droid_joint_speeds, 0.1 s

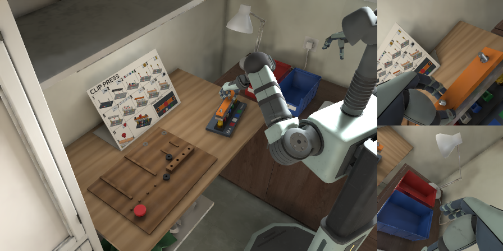R joints 171 67 44 117 79 -12 -45, 428 -350 317, 0 0 -100, 100 0 0, 81, tips 13 -10 103, 18 89 104, 3 90 105, -11 90 102. L joints 120 -6 44 83 65 -3 30, 578 79 120, 2 1 -100, -81 -59 -2, 26, tips 12 -20 104, 20 -59 105, 5 -59 105, -8 -36 47. Torso joints 753. Base. Camera -394 822 1091, 64 -35 -69, -48 -88 0

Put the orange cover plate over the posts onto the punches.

[0.00, 0.00, 0.00, 0.00, 0.00, 0.00, 0.00, 0.00, 0.000, 0.000, 0.000, 0.000, 0.000, 0.000, 0.000, 0.000, 0.000, 0.000, 0.000, 0.000, 0.00, 0.00, 0.00, 0.00, 0.00, 0.00, 0.00, 0.84, -0.010, 0.105, 0.030, 0.005, -0.050, 0.015, 0.000, -0.055, 0.020, 0.000, 0.000, 0.000, 0.000, 0.000, 0.000, 0.00]
